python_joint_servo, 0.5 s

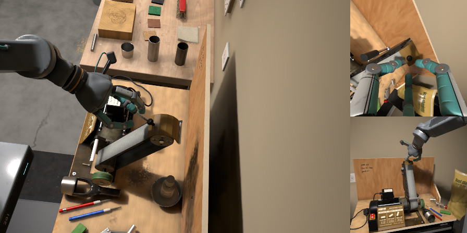R joints -26 -3 111 -52 36 107, 546 145 384, 79 0 -62, 31 -87 39, 34, tips 0 -25 147, 22 13 146, -22 12 147. Torso joints 557. Camera 604 -270 1015, 6 55 -83, 99 8 12
arm.servo_j([-0.462, -0.060, 1.940, -0.908, 0.622, 1.860])
arm.gripper.move(0.034)
arm.move_thumb(0.000, -0.025, 0.147)
arm.move_index(0.022, 0.013, 0.146)
arm.move_middle(-0.022, 0.012, 0.147)
torso.move(0.557)

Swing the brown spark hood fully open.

arm.servo_j([-0.428, 0.019, 1.926, -0.938, 0.542, 1.926])
arm.move_index(0.022, 0.012, 0.147)
